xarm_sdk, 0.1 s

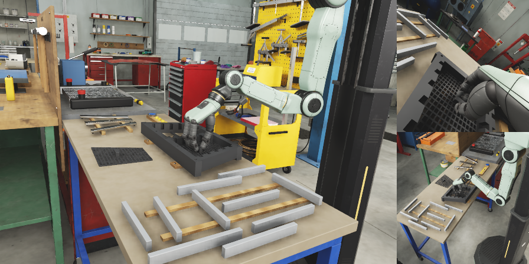R 539 131 52, 4 -1 -100, 90 43 3, 13, tips 20 38 149, 31 71 150, 9 71 150, -13 52 67. Base. Camera 667 1161 398, -12 -95 -28, -99 11 5
arm.set_servo_cartesian([538.6, 131.3, 52.0, 178.2, 1.4, 115.4])
arm.set_gripper_position(99)
arm.move_thumb(20.1, 38.5, 148.6)
arm.move_index(30.7, 71.4, 149.8)
arm.move_middle(9.4, 70.5, 149.8)
arm.move_ring(-13.4, 51.8, 67.2)
base.move(0.0, 0.0, 0.0)

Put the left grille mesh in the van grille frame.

arm.set_servo_cartesian([538.6, 131.4, 71.9, 178.2, 1.4, 115.4])
arm.set_gripper_position(212)
arm.move_thumb(19.2, 31.5, 148.6)
arm.move_index(30.8, 79.0, 149.7)
arm.move_middle(8.5, 79.3, 149.9)
arm.move_ring(-13.5, 47.8, 75.2)
